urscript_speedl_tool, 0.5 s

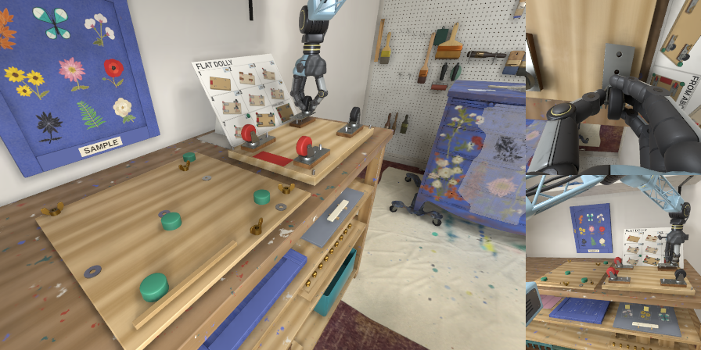R 164 228 963, -3 100 -2, -82 -1 57, 23, tips 0 -22 175, 30 2 175, 0 25 178, -30 13 177. Base. Camera 321, -2 48 88, 100 4 0

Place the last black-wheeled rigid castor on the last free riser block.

speedl(in_tool([0.000, -0.001, 0.019, 0.00, 0.00, 0.00]), a=5)
rq_move(241)
set_thumb([0.000, 0.000, 0.000])
set_index([0.000, 0.000, 0.000])
set_middle([0.000, 0.000, 0.000])
set_ring([0.000, 0.000, 0.000])
set_base([0.000, 0.000, 0.000])
